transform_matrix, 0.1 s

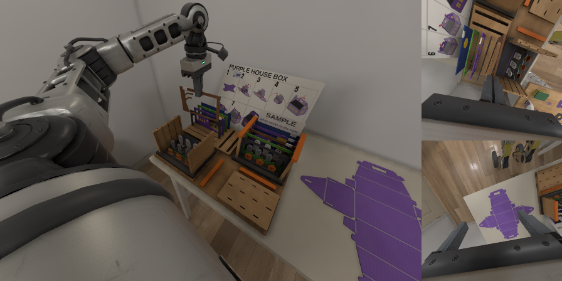R 342 -316 427, 0 0 -100, 0 100 0, 110. L 429 424 239, 0 0 -100, -97 -24 0, 2. Base. Head 43 45. Camera 99 55 482, 52 48 -71, 68 -73 0
right matrix: -1.000 0.000 0.000 0.342 0.000 1.000 0.000 -0.316 0.000 0.000 -1.000 0.427; gripper: 0.110
left matrix: 0.240 -0.971 0.001 0.429 -0.971 -0.240 0.004 0.424 -0.003 -0.002 -1.000 0.239; gripper: 0.002
base: 0.000 0.000 0.000
head: 0.752 0.784

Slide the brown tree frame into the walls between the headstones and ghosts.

right matrix: -1.000 0.000 0.000 0.342 0.000 1.000 0.001 -0.316 0.000 0.001 -1.000 0.427
left matrix: 0.512 -0.859 -0.001 0.420 -0.859 -0.512 0.004 0.422 -0.003 -0.001 -1.000 0.253; gripper: 0.000
